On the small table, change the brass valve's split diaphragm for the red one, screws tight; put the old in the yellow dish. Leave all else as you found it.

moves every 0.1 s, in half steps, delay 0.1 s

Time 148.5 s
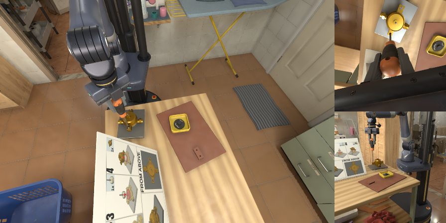C558 R460608322500600499572500569031e433537401

R498506501500614500500
R498506501500614500500
R498506501500614500500
R498506501501616502500
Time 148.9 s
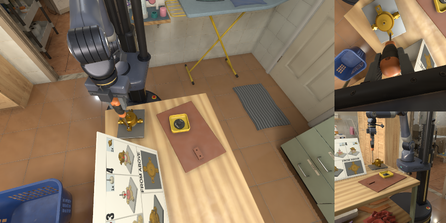C558 R460608322500600499598500479031e433537402

R498506501501614502500
R498506501500614500500
R498506501498616501500
R498506501500616500500
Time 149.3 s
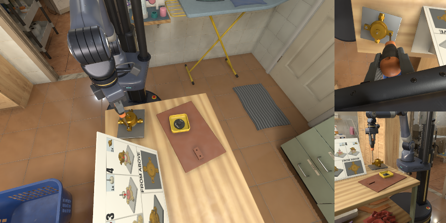C558 R460608322499600500547500412031e433538401

R498506501500614500500
R498506501500614500500
R498506501501612502500
R498506501501614502500
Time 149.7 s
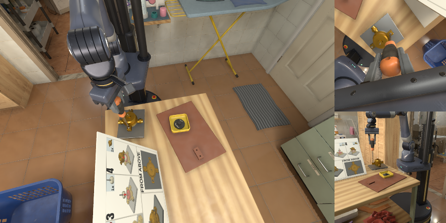C558 R460608322500600501463500407031e433538401

R498506501500608500500
R498506501500568500500
hold
hold
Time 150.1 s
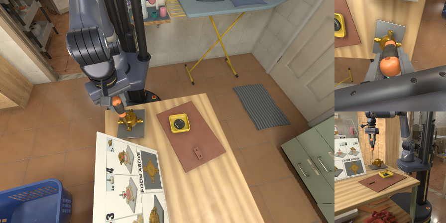C558 R460608322500600501416501446031e433538401

R498506501500500500500
hold
R498498501500494500500
R498490501500482500500
R498488501500444500500
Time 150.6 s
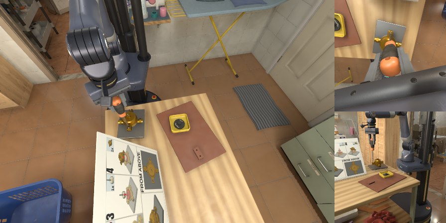C558 R460608322500600501418501443031e433538401

R498492501500404500500
R498498501500388500500
R498500501499388498500
R498498501500388497500
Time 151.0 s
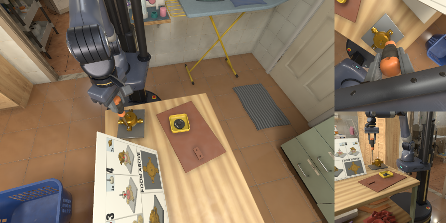C558 R460607322499600501474500403031e433538401

R498498501502388499500
R498498501500386500500
R498498501500386500500
R500498503500386500500
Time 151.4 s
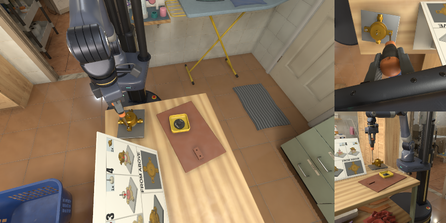C558 R460607322499600500556500417031e433538401

R498500501502384499500
R498498501502386499500
R498498501499386498500
R498498501499386498500
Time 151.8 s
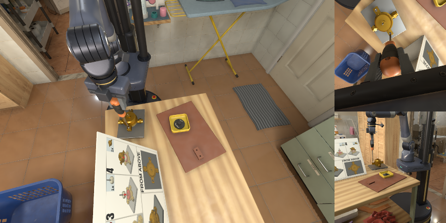C558 R460607321499600500600501491031e433538401

R497498502500386500500
R498500501500386500500
R500498503500386500500
R498498501500388500500
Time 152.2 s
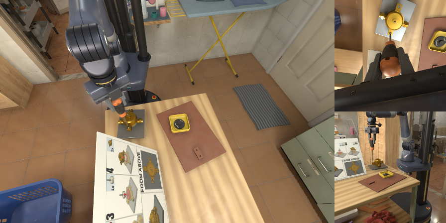C558 R460607321500600499578500563031e433537402

R498498501500386500500
R498500501502384499500
R500498503502386499500
R498498501500388500500
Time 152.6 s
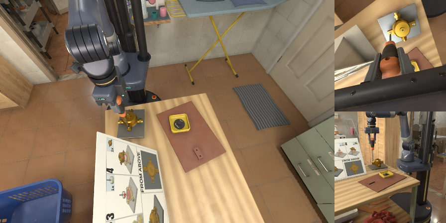C558 R460607322501600500491500600031e433537401

R498500501499394498500
R498506501499434498500
R497510502500486500500
R497508502500546500500
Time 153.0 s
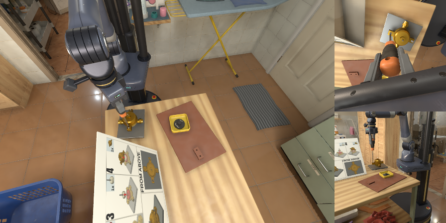C558 R460608322501600500436500577031e433538401

R498504501500592500500
R498504501500612500500
R498504501500618500500
R498504501500618500500
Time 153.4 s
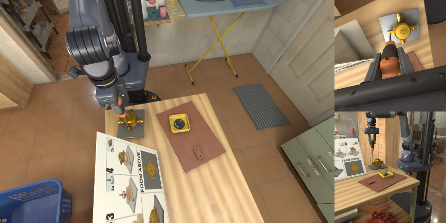C558 R460608322501600500487500599031e433537401

R500504500500618500500
R500504500500618500500
R500504500498616501500
R498504501498616501500
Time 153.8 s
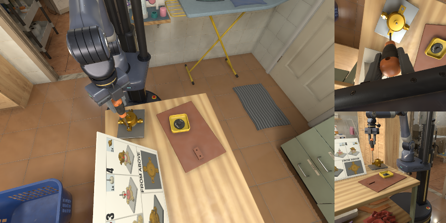C558 R460608322500600499576500565031e433537401

R498504501500618500500
R498504501500618500500
R498504501500618500500
R498504501498616501500
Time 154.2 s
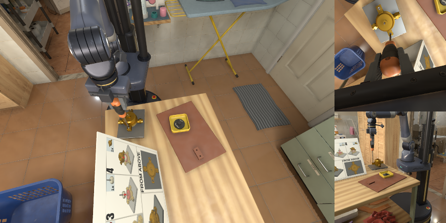C558 R460608322499600500598501482031e433538401

R498504501498616501500
R498504501500616500500
R497504500500618500500
R498504501498618501500
